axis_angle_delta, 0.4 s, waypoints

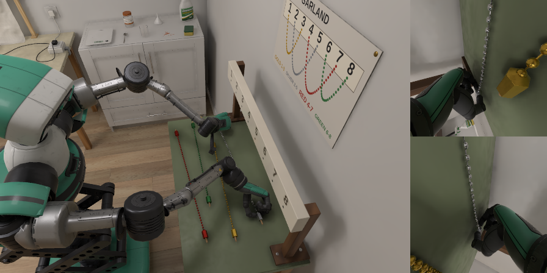R 711 -187 4, 0 -78 -62, 99 10 -12, 6, tips 17 31 107, 18 60 109, 6 44 74, -10 40 66, -21 39 60. L 660 295 5, -15 77 -61, -99 -10 12, 6, tips 17 -31 107, 18 -60 109, 6 -44 74, -10 -40 66, -21 -39 59. Base. Camera 473 -562 869, 10 67 -73, 99 -17 -2

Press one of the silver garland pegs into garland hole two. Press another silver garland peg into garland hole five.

right position: 0.0 0.0 0.0; rotation: -0.91 0.41 -0.02 0.5; gripper: 0.0; thumb: 0.2 1.1 -0.6; index: 0.3 -1.1 -0.7; middle: 0.0 0.0 -0.4; ring: 0.0 0.0 -0.5; little: 0.1 0.0 -0.3
left position: 0.0 0.0 -0.1; rotation: 0.21 0.97 -0.06 0.1; gripper: 0.0; thumb: 0.2 -1.3 -0.7; index: 0.3 1.3 -0.8; middle: 0.0 0.0 -0.4; ring: 0.0 0.0 -0.4; little: 0.1 0.0 -0.3
base: 0.0 -0.1 0.0
